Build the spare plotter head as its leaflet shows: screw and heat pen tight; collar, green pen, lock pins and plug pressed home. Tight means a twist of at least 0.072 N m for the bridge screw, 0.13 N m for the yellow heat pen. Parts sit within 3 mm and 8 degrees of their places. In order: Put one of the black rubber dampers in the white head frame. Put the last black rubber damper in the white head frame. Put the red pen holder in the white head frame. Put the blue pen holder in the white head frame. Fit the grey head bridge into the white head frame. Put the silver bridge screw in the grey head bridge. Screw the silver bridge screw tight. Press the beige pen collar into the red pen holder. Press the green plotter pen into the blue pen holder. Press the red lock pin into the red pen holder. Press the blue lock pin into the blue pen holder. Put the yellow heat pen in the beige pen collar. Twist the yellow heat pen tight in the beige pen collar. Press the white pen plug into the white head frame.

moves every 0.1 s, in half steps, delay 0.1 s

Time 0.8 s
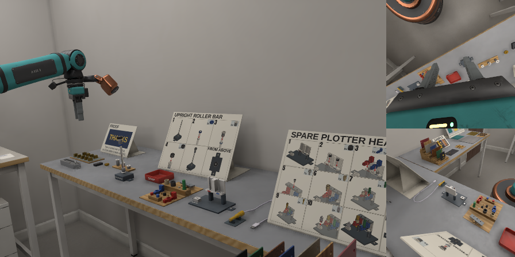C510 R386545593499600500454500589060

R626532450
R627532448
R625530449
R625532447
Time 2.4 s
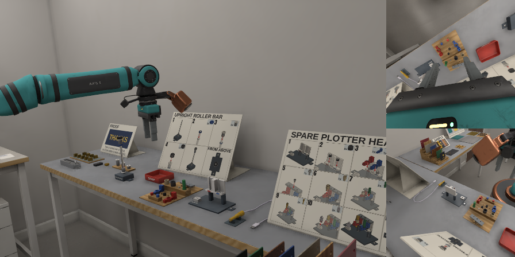C510 R458564565500600500454500589060

R520504490
R512502493
hold
hold
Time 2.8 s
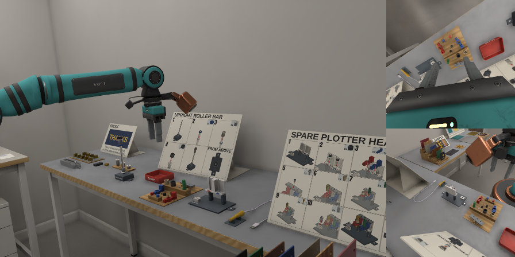C510 R462566564500600500454500589060

R501498498
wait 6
R496496498
R495494497
hold
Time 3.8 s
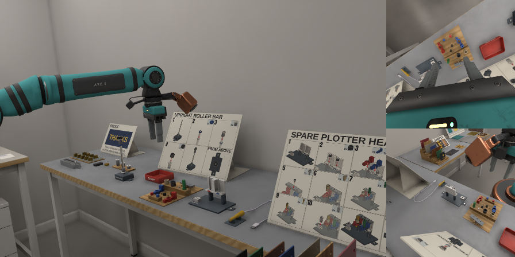C510 R463566563500600500454500589060

hold
R498498499
hold
R500502500500498500463
R506518501500494500500
R514542503500486500500
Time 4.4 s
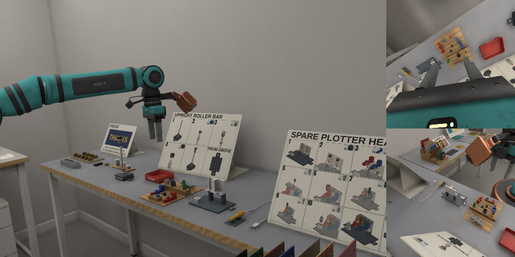C510 R462565563500600500454500589057

R525574503500476500500
R532598507500468500500
R532614507500462500500
R530618506500464500500
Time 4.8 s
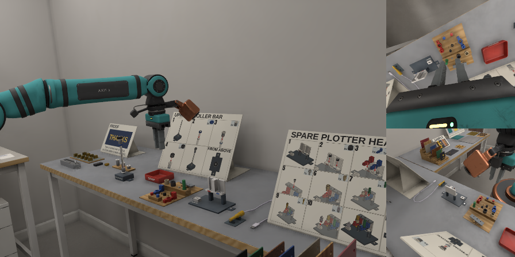C510 R466576564500600500444500583023

R522610504503474499500
R517602502
R511590501
R504580500500500500500
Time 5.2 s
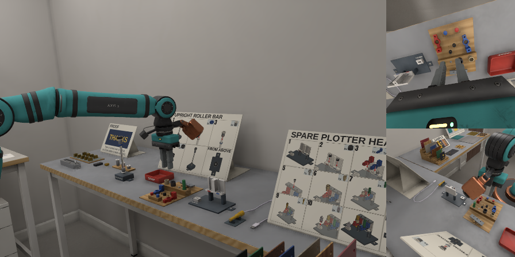C510 R471596565500600500430500572023

R503566499
R498554499
R500540500
R498528499
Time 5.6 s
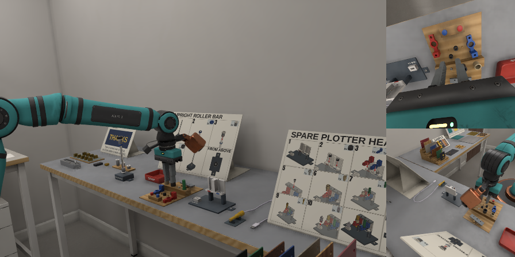C510 R472609565500600500430500572023

R498516499
R499508497
R498504499
hold
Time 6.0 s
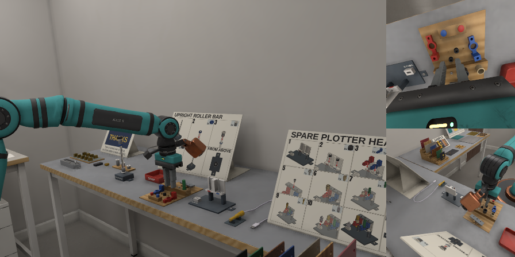C510 R472613565500600500430500572023

hold
hold
hold
R500510500
R502522501
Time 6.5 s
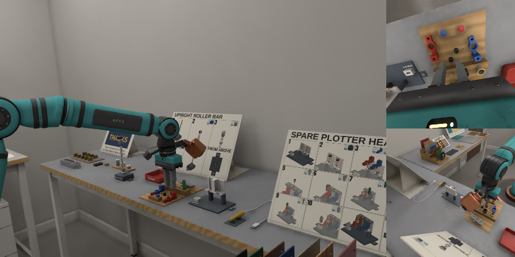C510 R472614566500600500430500572023

R502532501
R500532500
R498526499
R498518499
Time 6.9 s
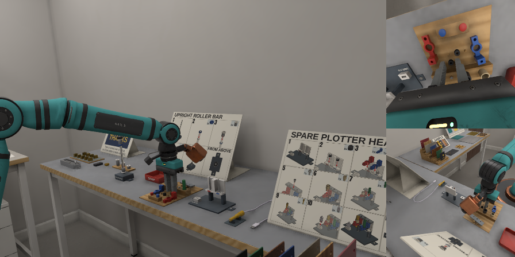C510 R472619566499600500430500572023

hold
R498502499
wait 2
R498498499501500498477
hold
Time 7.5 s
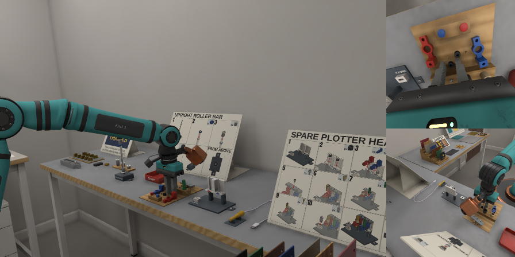C510 R472621566500600500430500572023

hold
hold
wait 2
R500478500
R500454500
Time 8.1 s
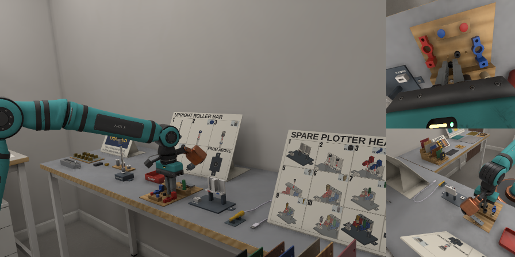C510 R472621566500600500430500572012

R498420499
R499396497
R509382491
R523382480
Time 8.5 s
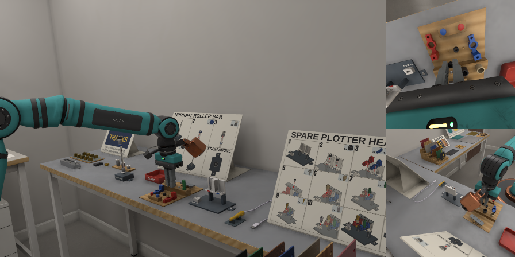C510 R472608566501600500430500572012

R550406462
R572434444
R592466429
R600486422
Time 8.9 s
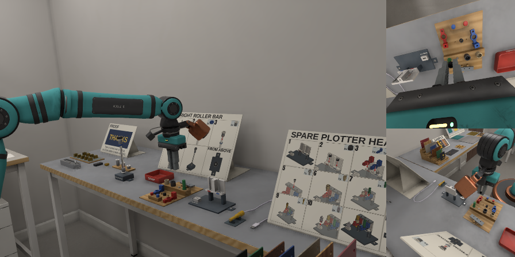C510 R481593559500600501430500572012

R600494422498500499500
R597498425
R589498430
R582498435
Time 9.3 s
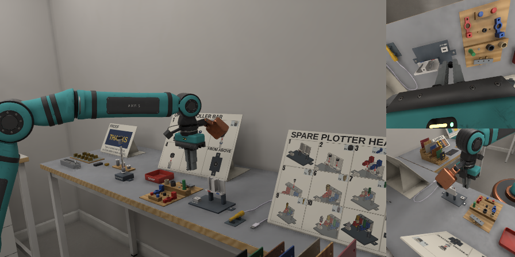C510 R496592548500600500430500572012

R572498444
R562498450
R551502460
R541506466
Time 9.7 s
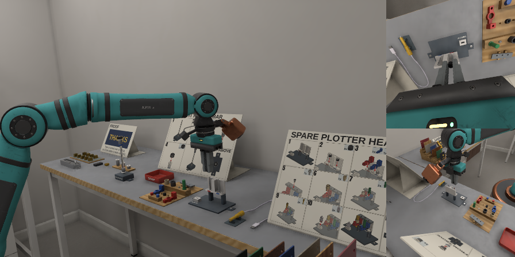C510 R509592537500600500430500572012

R527510477
R518512486
R507510495
R502506496
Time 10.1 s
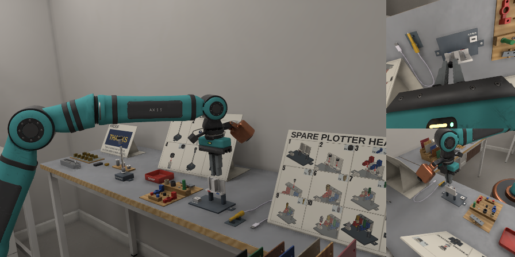C510 R515594533500600500430500572012

R498504499
hold
hold
R497498501
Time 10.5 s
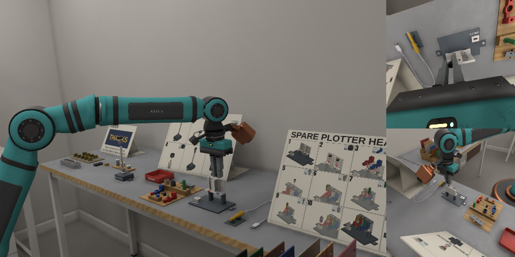C510 R516595532500600500430500572012

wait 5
R496498503
hold
hold
R497496501
hold
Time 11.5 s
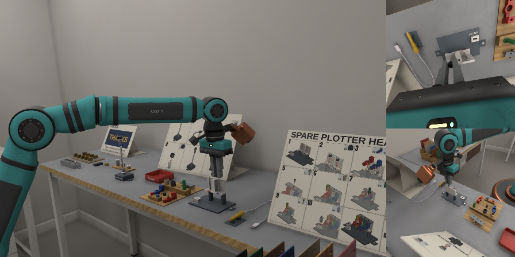C510 R516595533500600500430500572012

hold
R499502502
R499508502
R499510502
R499508502
R497506501
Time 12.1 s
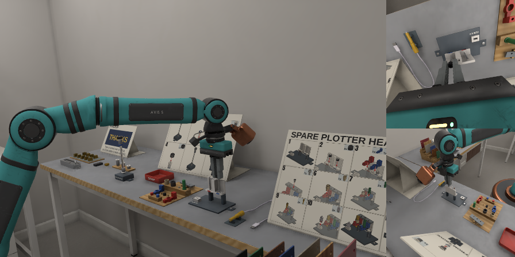C510 R516596533500600500430500572012

R497506501
R498506499
R498504499
hold
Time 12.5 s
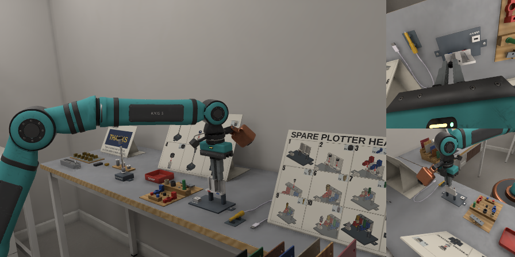C510 R516598533501600500430500572012

hold
R497498501
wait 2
R497498501500500500515
R498496499500500500511
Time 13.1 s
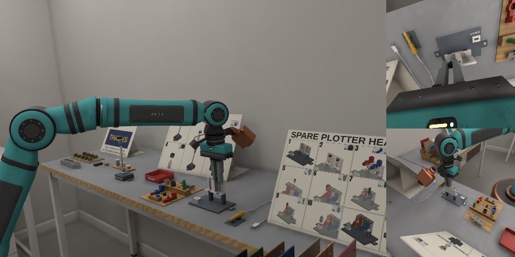C510 R516598533500600500430500572012

hold
hold
R496488503
R494470504
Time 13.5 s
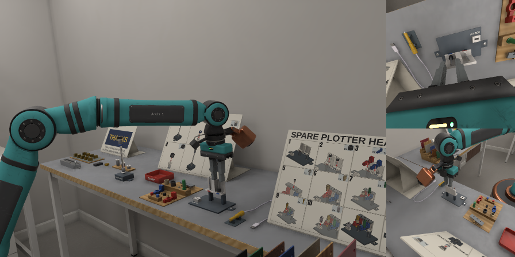C510 R516598533500600500430500572023

R475458515500488500500
R447462532500470500500
R417476551500452500500
R398488564500442500500
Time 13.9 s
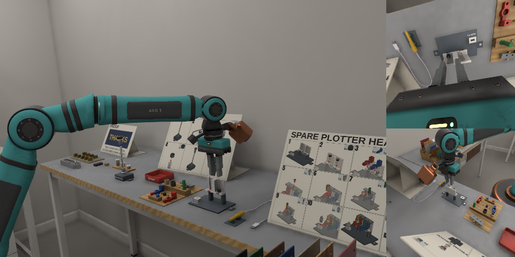C510 R511593536500600500424500565023

R392494568500436500500
R388496570500436500500
R388496570500436500500
R388496570502436501500
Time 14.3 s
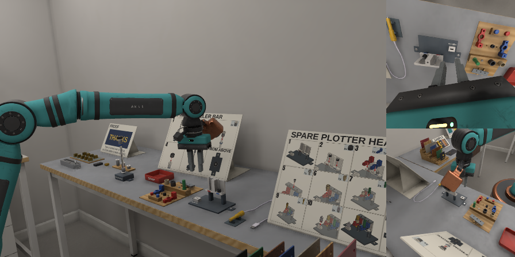C510 R493592548501600500405501532023

R391502569502432501500
R395510565502424501500
R408526557502430501500
R422544547501452503500
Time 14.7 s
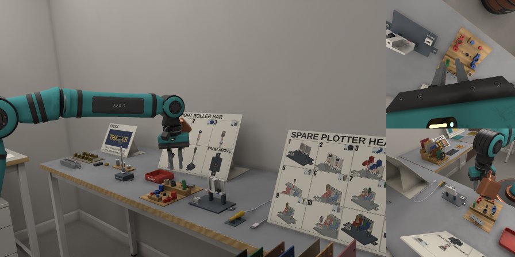C510 R475593559501600500400501491023

R443558535
R462568524499494502500
R479564512
R487558505
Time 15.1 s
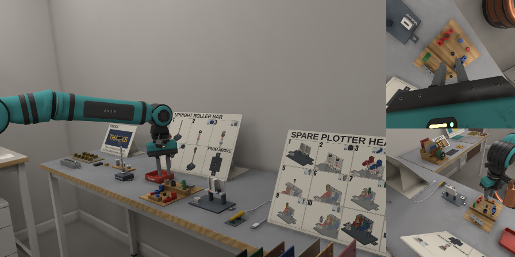C510 R466602565500600500403500476023

R493546501
R496534498
R498522499
R498514499
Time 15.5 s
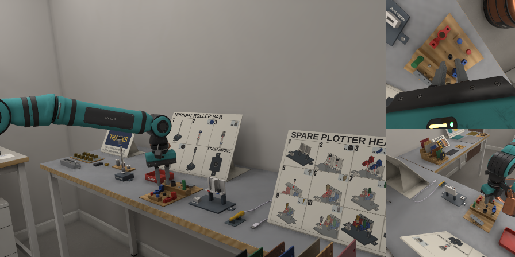C510 R465611566500600500403500476023

R500508500
hold
hold
R499498497
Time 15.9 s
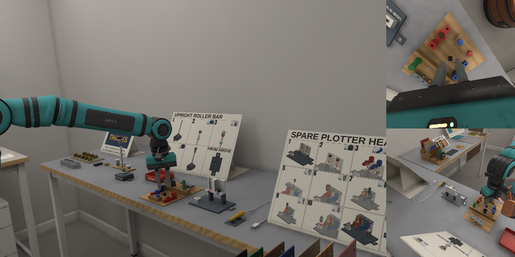C510 R465613566500600500403500476023

hold
hold
R498498499
hold
R498500499
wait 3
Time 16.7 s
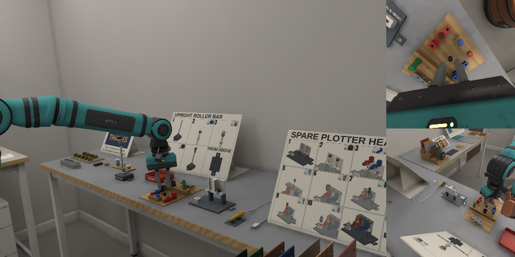C510 R465614566500600500403500476023

R499508497
R499520497
R499528497
R499530497
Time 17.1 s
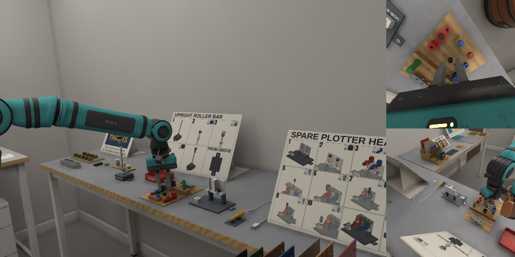C510 R465616566500600500403500476023

R499524497
R498518499
R498508499
hold
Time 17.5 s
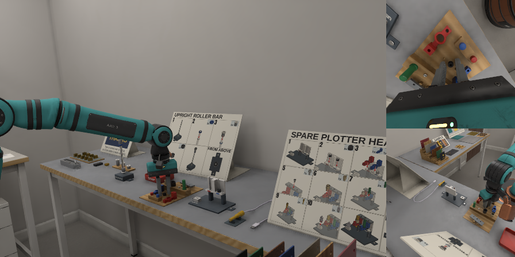C510 R465620565500600500403500476023

hold
hold
R498498499500500500477
hold
hold
